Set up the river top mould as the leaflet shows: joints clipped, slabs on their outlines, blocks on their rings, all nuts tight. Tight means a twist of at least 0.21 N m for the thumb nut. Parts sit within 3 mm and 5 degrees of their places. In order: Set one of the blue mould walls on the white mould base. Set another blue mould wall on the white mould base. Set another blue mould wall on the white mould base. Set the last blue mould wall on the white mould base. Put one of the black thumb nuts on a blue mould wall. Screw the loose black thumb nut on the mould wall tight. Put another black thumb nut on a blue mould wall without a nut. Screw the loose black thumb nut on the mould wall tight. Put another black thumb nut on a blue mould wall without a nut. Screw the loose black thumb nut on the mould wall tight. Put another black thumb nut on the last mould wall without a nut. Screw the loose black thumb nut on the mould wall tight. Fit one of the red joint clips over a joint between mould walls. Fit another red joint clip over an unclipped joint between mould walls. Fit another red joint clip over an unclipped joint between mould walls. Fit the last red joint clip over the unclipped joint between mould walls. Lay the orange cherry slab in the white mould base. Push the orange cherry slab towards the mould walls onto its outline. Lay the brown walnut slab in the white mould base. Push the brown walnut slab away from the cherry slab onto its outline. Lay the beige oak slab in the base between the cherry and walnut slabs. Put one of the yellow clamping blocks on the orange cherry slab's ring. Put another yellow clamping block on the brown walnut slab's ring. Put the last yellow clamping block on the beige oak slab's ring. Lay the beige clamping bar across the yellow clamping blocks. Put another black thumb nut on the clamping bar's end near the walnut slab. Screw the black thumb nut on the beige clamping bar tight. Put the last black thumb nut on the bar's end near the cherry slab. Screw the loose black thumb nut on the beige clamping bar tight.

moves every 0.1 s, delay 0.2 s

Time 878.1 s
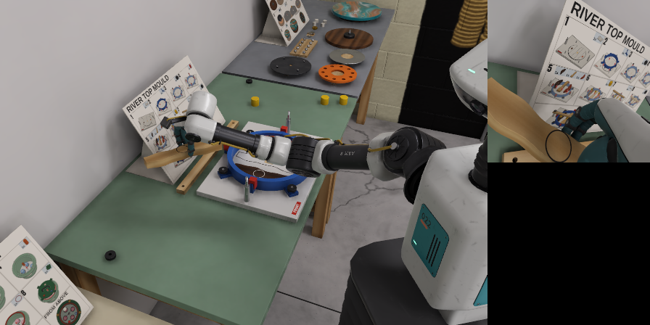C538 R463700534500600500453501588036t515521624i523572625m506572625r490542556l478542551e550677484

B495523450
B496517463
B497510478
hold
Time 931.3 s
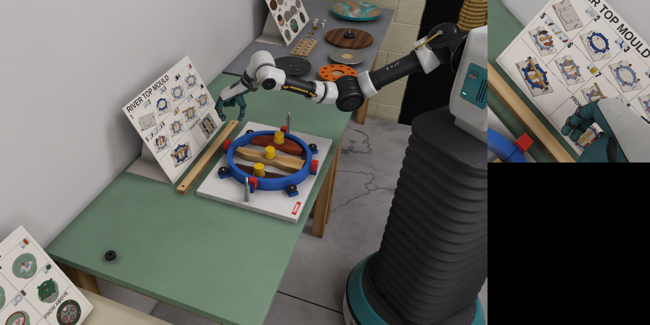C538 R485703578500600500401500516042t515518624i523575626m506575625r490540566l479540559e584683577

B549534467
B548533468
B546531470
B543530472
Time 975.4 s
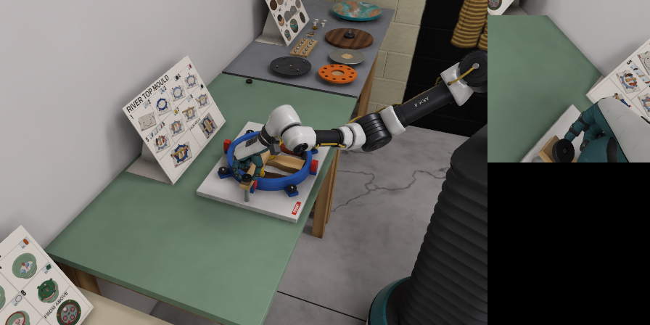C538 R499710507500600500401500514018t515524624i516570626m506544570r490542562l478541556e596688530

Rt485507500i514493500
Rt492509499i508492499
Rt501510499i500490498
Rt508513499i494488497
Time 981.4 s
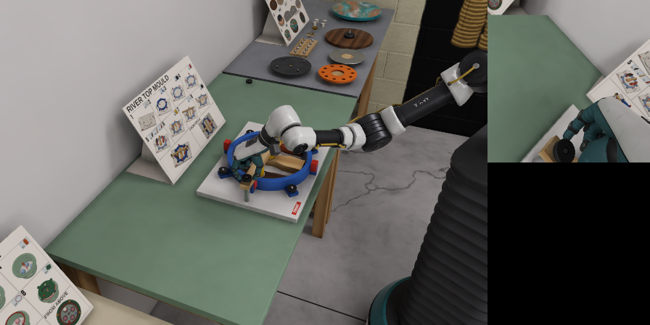C538 R499711507500600500401500514017t508524624i523569626m506544570r490542562l478541556e596688530

Rt499510500i501491499
Rt507512499i495488497
Rt510513498i493487496
Rt511508499i494490497
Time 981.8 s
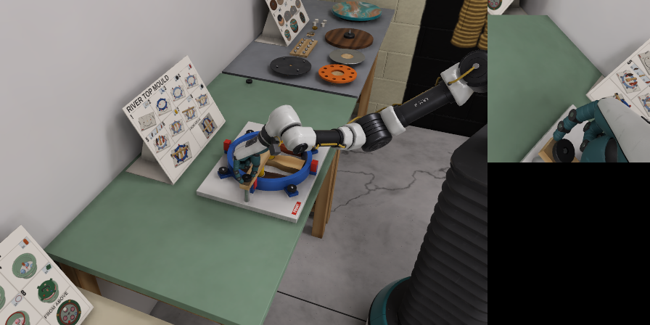C538 R499711507500600500401500514003t500534624i531560625m506544570r490542562l478541556e596688530

Rt511507499i493490497
Rt512507499i493491496
Rt511508498i492490496
Rt511509497
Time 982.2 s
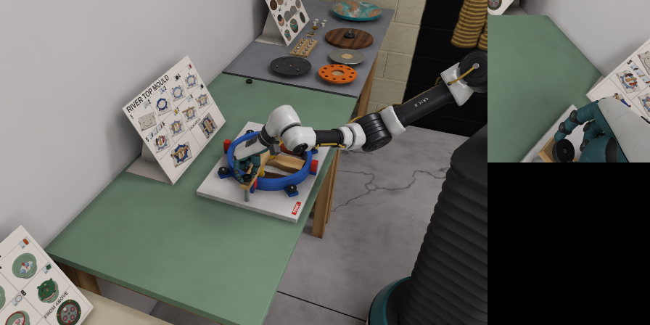C538 R499711507500600500401500514006t504532624i528562626m506544570r490542562l478541556e596688530

Rt511510497i493489496
Rt511511496i494488496
Rt510512496i495488496
Rt508513496i497487496
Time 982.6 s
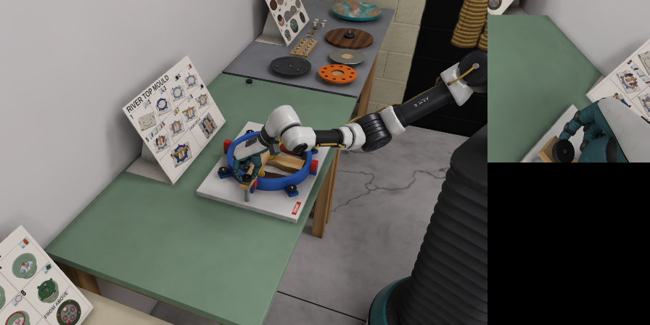C538 R499711507500600500401500514012t512528624i518565626m506544570r490542562l478541556e596688530

Rt502499500i497501500
Rt500496500i499504500
Rt499495500i501504500
Rt494497499i505502499
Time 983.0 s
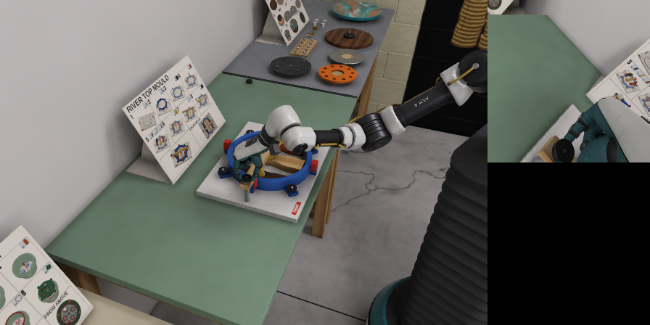C538 R499711507500600500401500514016t516525624i515568626m506544570r490542562l478541556e596688530

Rt488501500i511499500
Rt484506500i514495500
Rt487508500i512493500
Rt496509499i505491499
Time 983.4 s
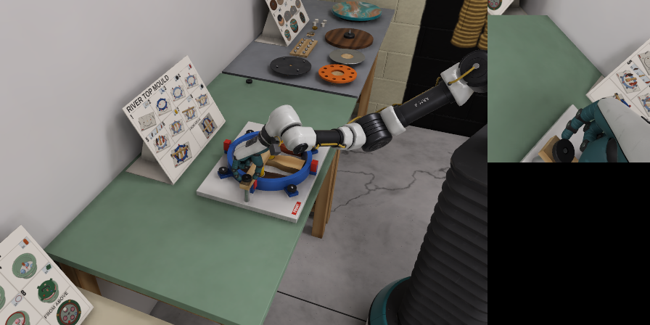C538 R499711507500600500401500514016t504525624i526568626m506544570r490542562l478541556e596688530

Rt505511499i497489498
Rt510513499i493487497
Rt511508500i494490497
Ri494491497
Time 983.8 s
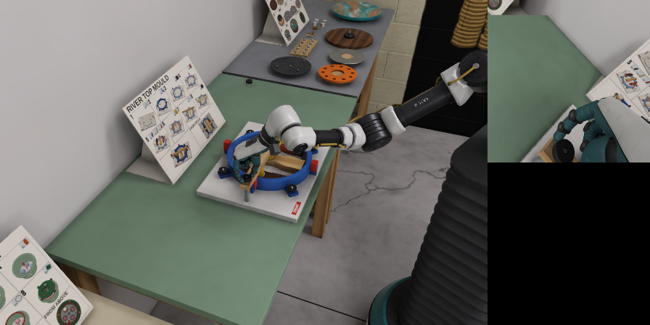C538 R499711507500600500401500514002t501535624i529560625m506544570r490542562l478541556e596688530

Rt511507499
Rt511507498i494491496
Rt511508497i493491496
Rt512509497i492490496
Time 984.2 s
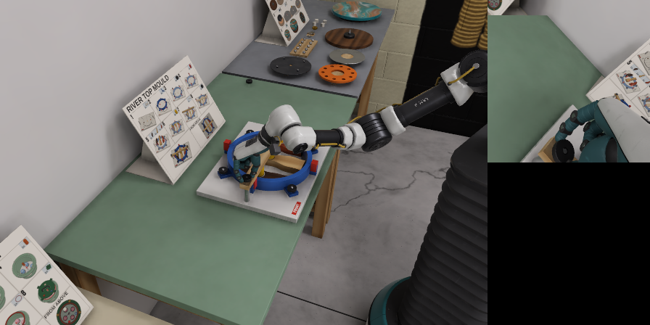C538 R499710507500600500401500514006t505532624i527562626m506544570r490542562l478541556e596688530

Rt512510497i493489496
Rt511511496i495488496
Rt509513496i496488496
Rt504499500i497500500
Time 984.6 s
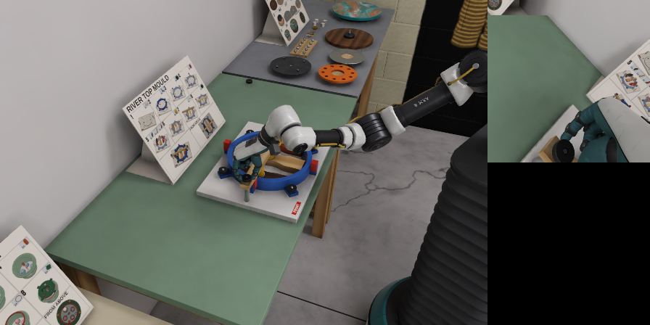C538 R499711507500600500401500514011t512528624i518565626m506544570r490542562l478541556e596688530

Rt501497500i498503500
Rt500495500i500504500
Rt497497499i503503499
Rt491500500i509500500
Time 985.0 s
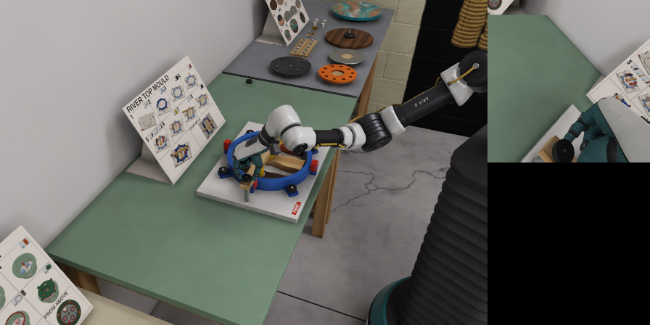C538 R499711507500600500401500514016t515525624i515568626m506544570r490542562l478541556e596688530

Rt486504500i514496500
Rt485507500i514493500
Rt492508500i508492500
Rt501510500i500491499
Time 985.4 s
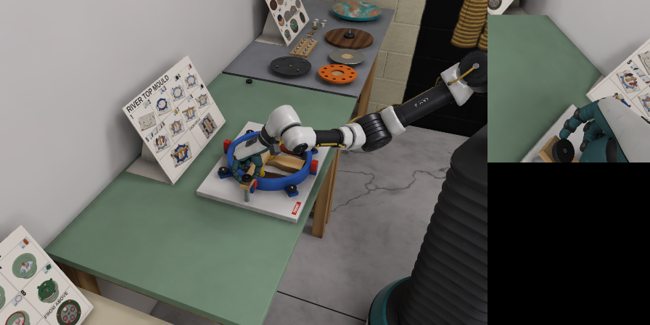C538 R499711507500600500401500514013t501527624i529566626m506544570r490542562l478541556e596688530

Rt508513499i494488497
Rt510512498i493487496
Rt510507499i493490497
Rt510507499
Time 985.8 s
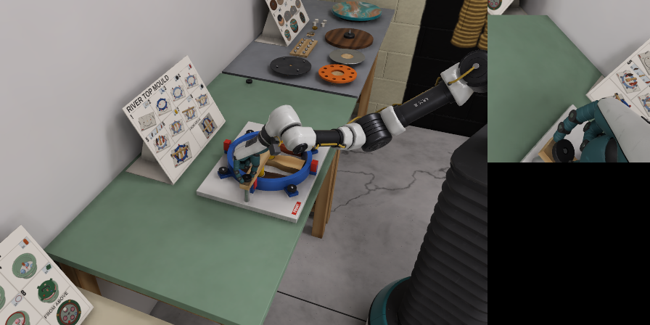C538 R499711507500600500401500514002t501534624i530560625m506544570r490542562l478541556e596688530

Rt511507498i493491496
Rt511508498i493491496
Rt512509497i493490496
Rt512510497i493490496
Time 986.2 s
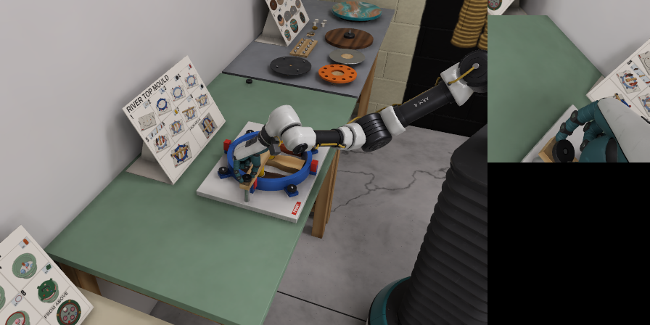C538 R499711507500600500401500514007t504531624i526563626m506544570r490542562l478541556e596688530

Rt512511496i494489496
Rt511512496
Ri498487496
Rt503499500i498501500
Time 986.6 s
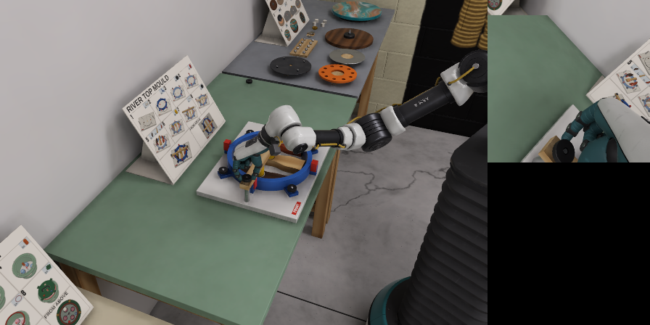C538 R499711507500600500401500514013t513527624i517566626m506544570r490542562l478541556e596688530

Rt501496500i499504500
Rt499496500i501504500
Rt493498500i506502500
Rt487503500i512498500
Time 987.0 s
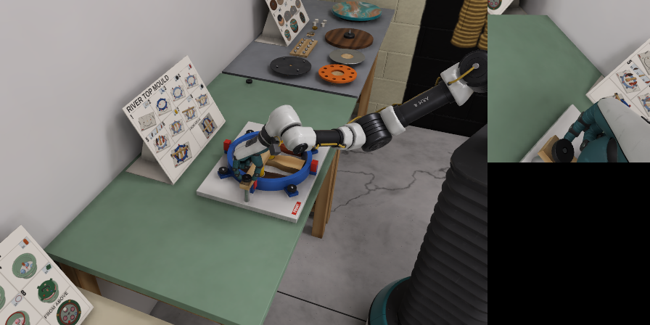C538 R499711507500600500401500514018t515524624i515569626m506544570r490542562l478541556e596688530

Rt484507500i514494500
Rt489509499i511492499
Rt498509500i503491499
Rt506511499i496489498
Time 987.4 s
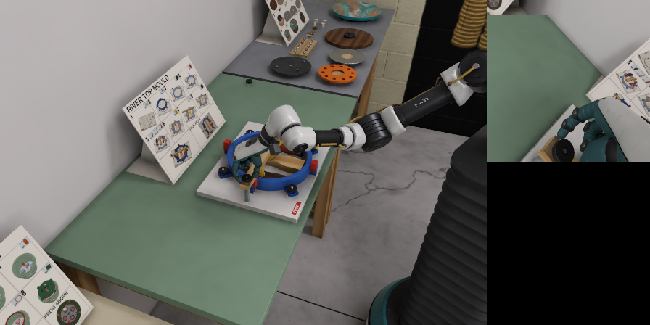C538 R499711507500600500401500514010t499529624i531564626m506544570r490542562l478541556e596688530

Rt510512499i493487497
Rt511508499i494489497
Ri494490497
Rt511507498i493490496
Rt511508498i492490496
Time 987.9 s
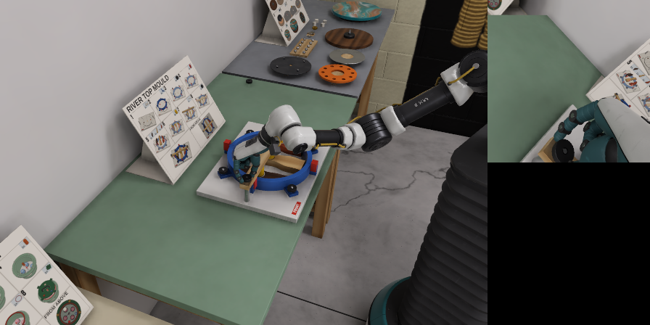C538 R499711507500600500401500514004t502533624i529561626m506544570r490542562l478541556e596688530

Rt512509498i492490496
Rt513510497i493489496
Rt513511497i494488496
Rt512512496i496487496
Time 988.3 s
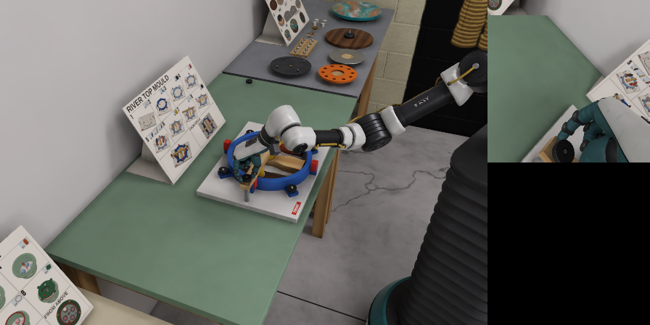C538 R499711507500600500401500514010t506529624i523564626m506544570r490542562l478541556e596688530

Ri497487496
R502498499t503499499i497500499
Rt501497499i499503499
Rt500496500i500504500
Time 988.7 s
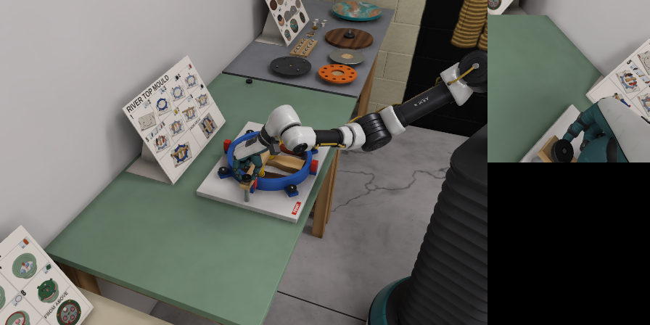C538 R499711508500600500401500514013t515527624i515566626m506544570r490542562l478541556e596688530

Rt496497500i504502500
Rt489500500i510499500
Rt485505500i515495500
Rt486508500i513493500
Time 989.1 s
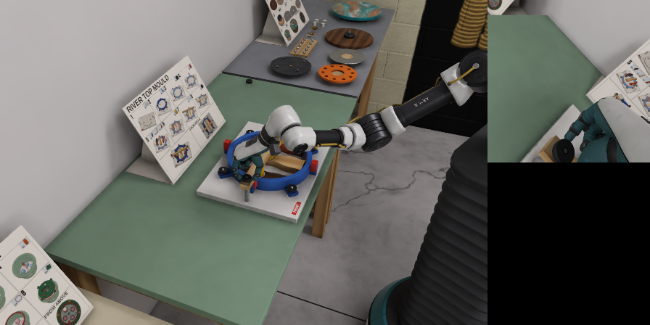C538 R499711507500600500401500514018t513524624i517570626m506544570r490542562l478541556e596688530

Rt494509500i506492499
Rt503511499i498490498
Rt509513499i494487497
Rt511508500i494489498
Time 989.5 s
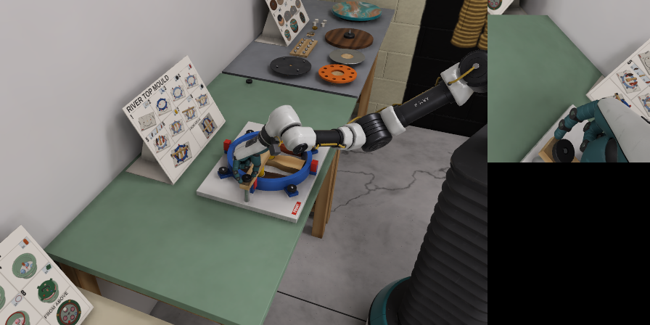C538 R499711507500600500401500514004t499533624i531561625m506544570r490542562l478541556e596688530

Ri494490497
Rt511507499
Rt511508498i493491496
Rt512508497i493491496
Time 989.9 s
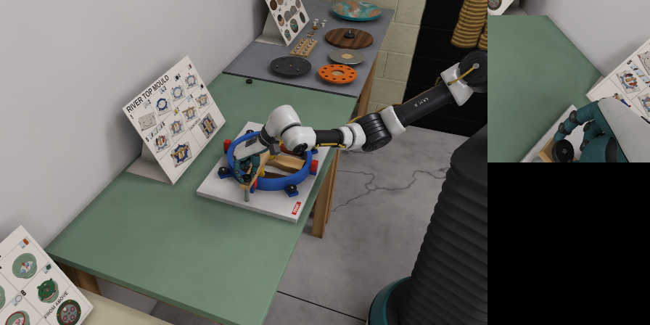C538 R499710507500600500401500514004t502533625i529561626m506544570r490542562l478541556e596688530

Ri492490496
Rt511510497i493489496
Rt510511496i494488496
Rt509513496i496488496
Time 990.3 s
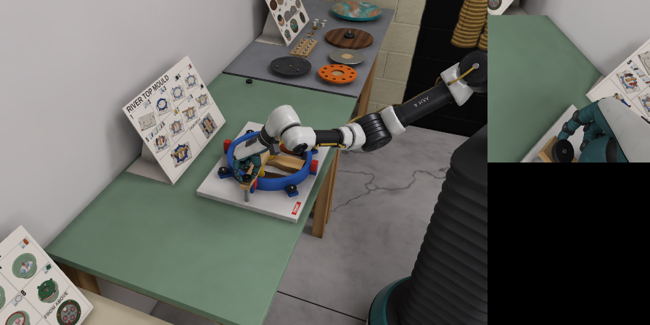C538 R499711507500600500401500514010t508529624i522564626m506544570r490542562l478541556e596688530

Rt504500499i497500499
Rt502497500i499503500
Rt501495500i500504500
Rt499496500i502503500
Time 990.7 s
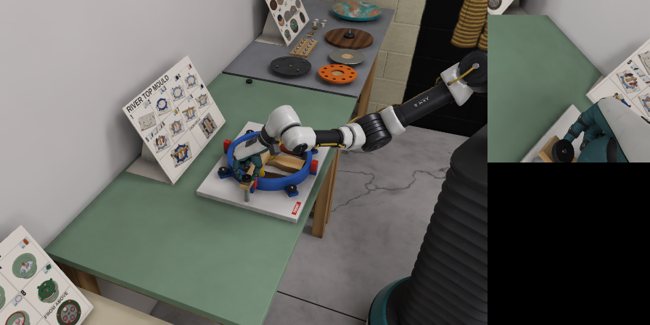C538 R499711507500600500401500514014t515526624i515567625m506544570r490542562l478541556e596688530

Rt492499500i507501500
Rt486504500i513497500
Rt484507500i514493500
Rt490508500i509492500
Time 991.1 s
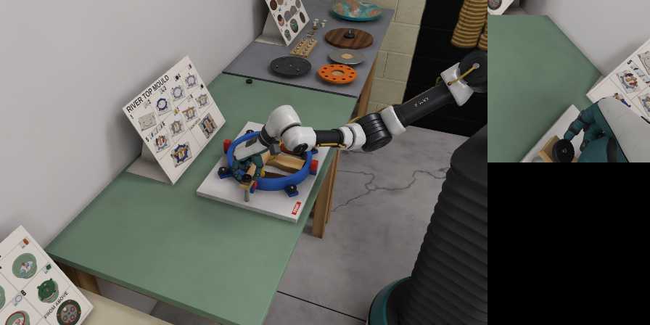C538 R499711507500600500401500514018t511523624i520570626m506544570r490542562l478541556e596688530

Rt499510500i501491499
Rt507512499i495488497
Rt510513498i493487496
Rt510507499i494490497
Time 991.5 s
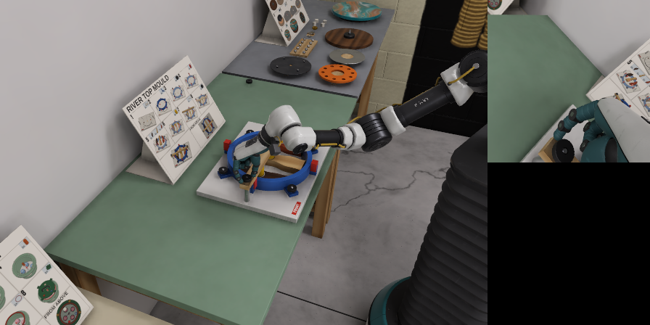C538 R499711507500600500401500514002t500535624i530560625m506544570r490542562l478541556e596688530

Rt510506499i494491497
Rt511506499i494491497
Rt511507498i493491496
R502498500t512508497i493491496
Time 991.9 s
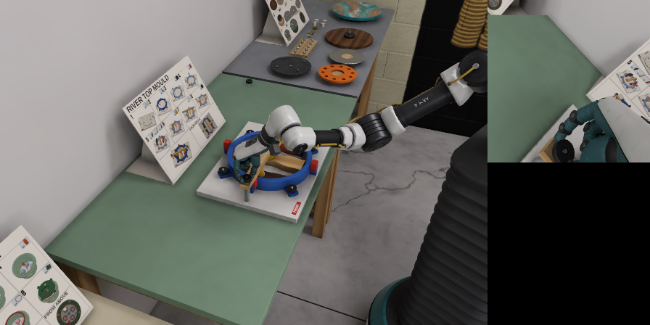C538 R499711507500600500401500514004t502533624i528561626m506544570r490542562l478541556e596688530

Rt512509497i493490496
Rt512511497i494489496
Rt511512496
Ri497488496
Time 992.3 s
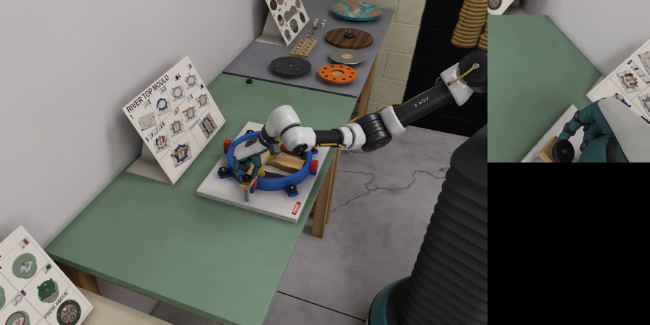C538 R499711507500600500401500514011t510528624i519565626m506544570r490542562l478541556e596688530

Rt503499500i497501500
Rt501496500i498504500
Rt500496500i501504500
Rt495498500i505502500
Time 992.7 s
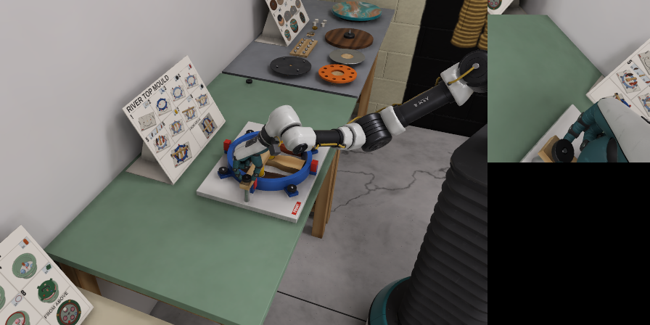C538 R499711507500600500401500514014t515526624i515567626m506544570r490542562l478541556e596688530

Rt488501500i511499500
Rt485506500i515495500
Rt487508499i513493499
Rt496509499i505492499
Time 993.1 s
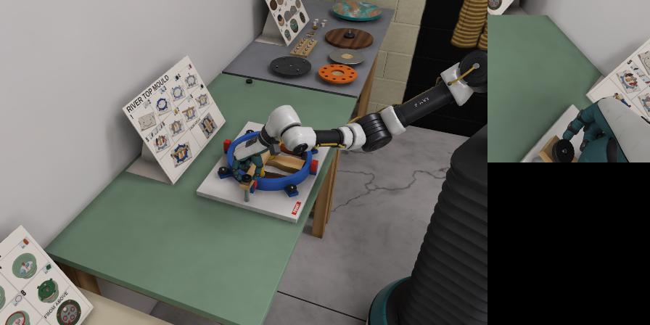C538 R499711507500600500401500514017t507524625i523569626m506544570r490542562l478541556e596688530

Rt504511499i496489498
Rt509513499i492487497
Rt511508500
Ri495491497
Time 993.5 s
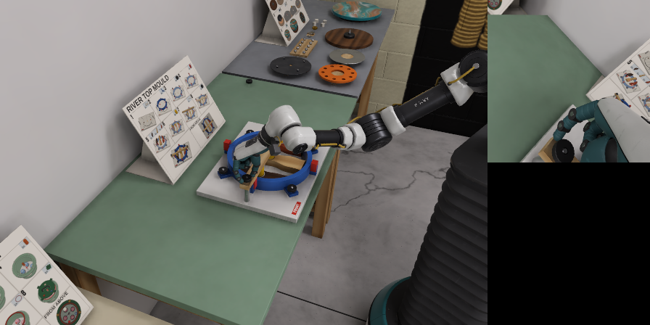C538 R499711507500600500401500514003t500534624i530560625m506544570r490542562l478541556e596688530

Rt511507499i494491497
Rt512507498
Rt512508497i493491496
Rt513509497i493490496
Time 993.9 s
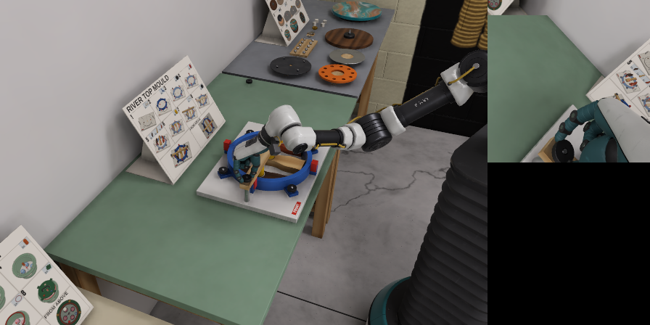C538 R499711507500600500401500514006t503532624i527562626m506544570r490542562l478541556e596688530

Rt512511497i493489496
Rt512512497i495488496
Rt510513496i496487496
Rt505500499i497500499
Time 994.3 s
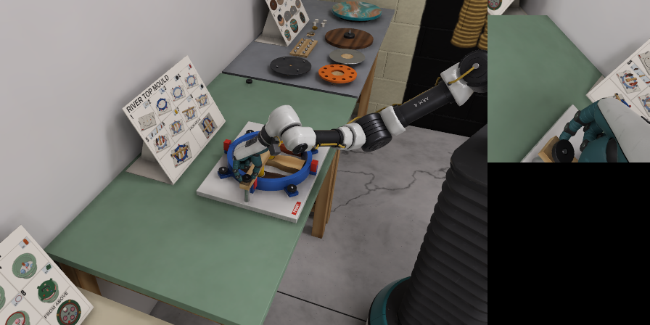C538 R499711507500600500401500514012t510528624i519565626m506544570r490542562l478541556e596688530

Rt502498499i498503499
Rt501496500i500504500
Rt498497500i503503500
Rt492500500i509500500
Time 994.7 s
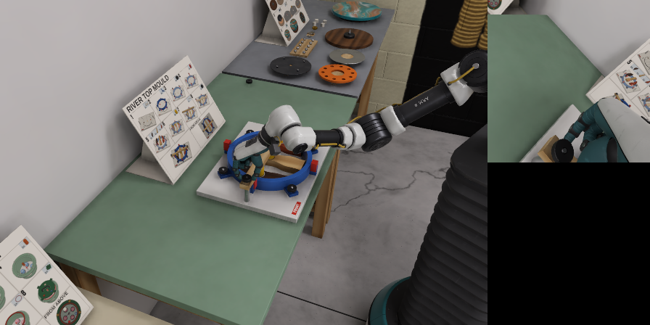C538 R499711508500600500401500514016t515525624i515568625m506544570r490542562l478541556e596688530

Rt486504500i514496500
Rt485508500i514493500
Rt491509500i507492500
Rt501510500i500490499
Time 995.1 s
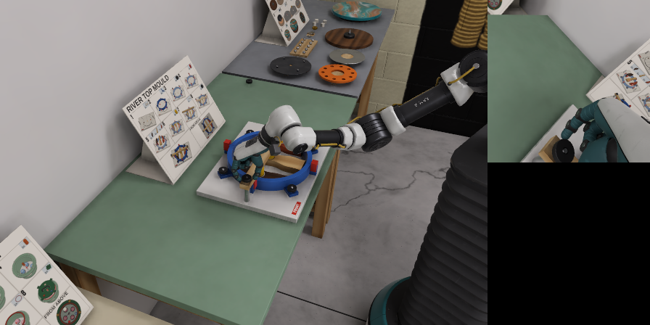C538 R499711507500600500401500514015t504525624i527568625m506544570r490542562l478541556e596688530

Rt508512499i494488497
Rt510512498i493487496
Rt511508499i494490497
Rt511507499i493490497
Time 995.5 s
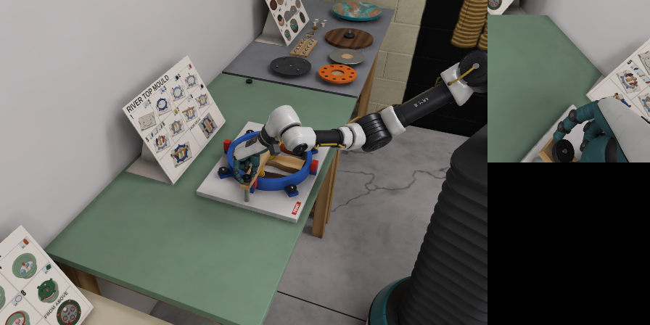C538 R499711507500600500401500514003t500534624i530561625m506544570r490542562l478541556e596688530

Rt512507498i493490496
Rt512508498i492490496
Rt513509497i493489495
Rt512510497i493489496
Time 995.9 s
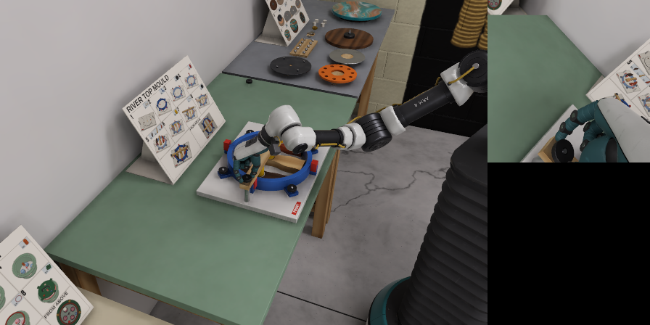C538 R499711507500600500401500514008t504531624i526563626m506544570r490542562l478541556e596688530

Rt512512497i495488496
Rt510513496i496487496
Rt508513496
Rt502498499i498501499
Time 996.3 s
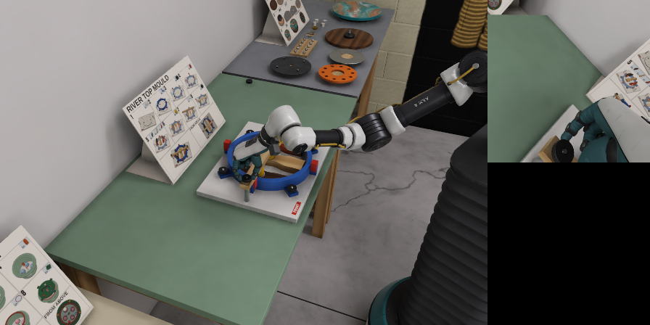C538 R499711507500600500401500514012t512528625i518566626m506544570r490542562l478541556e596688530

Rt500495500i499504500
Rt499496500i501504500
Rt493498500i506501500
Rt487502500i512498500
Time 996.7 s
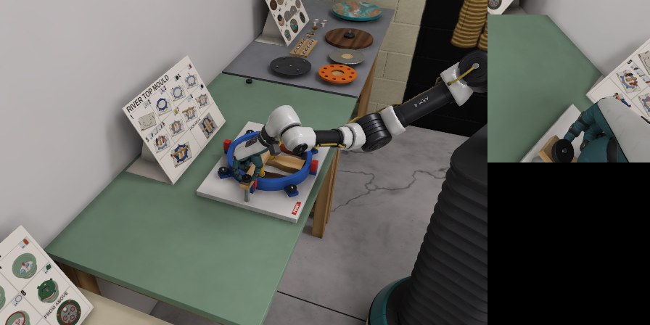C538 R499711507500600500401500514017t515525624i515569625m506544570r490542562l478541556e596688530

Rt484506500i514494500
Rt489508500i511492500
Rt498510499i503491499
Rt506512499i496489498
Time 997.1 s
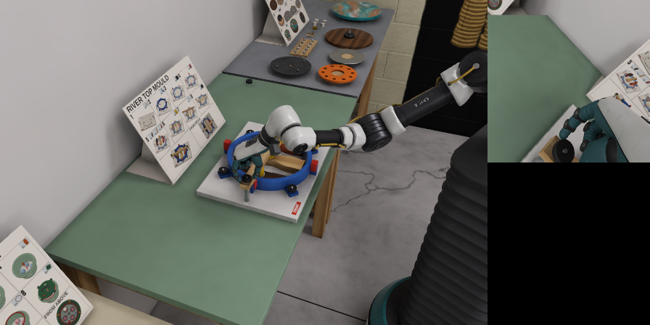C538 R499711507500600500401500514013t501527624i529566626m506544570r490542562l478541556e596688530

Rt510513498i493487496
Rt510507500i494490497
Rt510507499i494491497
Rt511506499i494491497
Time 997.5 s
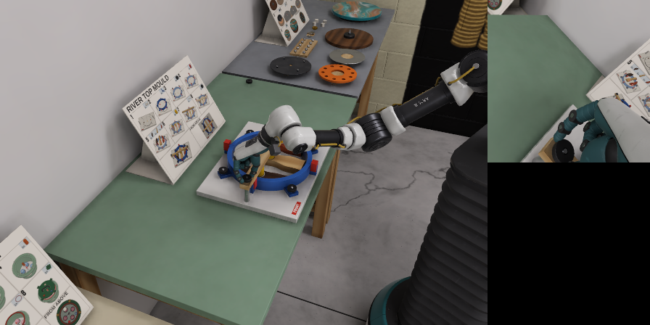C538 R499711507500600500401500514002t501535624i530559625m506544570r490542562l478541556e596688530

Rt511507498i493491496
Rt512508498i493491496
Rt512509497i493490496
Rt512511497i494489496
